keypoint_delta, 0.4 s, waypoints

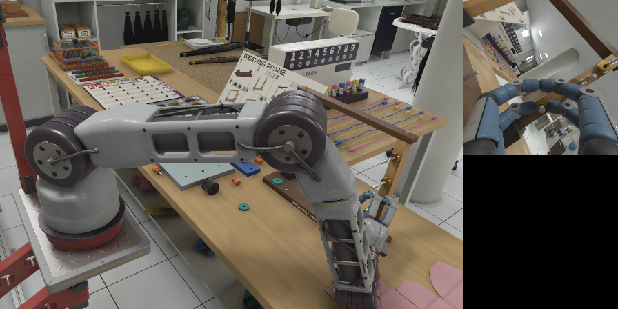R 378 518 722, 31 -31 90, 29 -87 -40, 0, tips 19 -9 130, 18 5 130, -18 16 130, -18 -16 130. Base. Camera 648, 4 51 86, 100 -8 0

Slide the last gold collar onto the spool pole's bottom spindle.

R501500500485542520513459482t500476501i500528500m500517501r500482501 B500501500
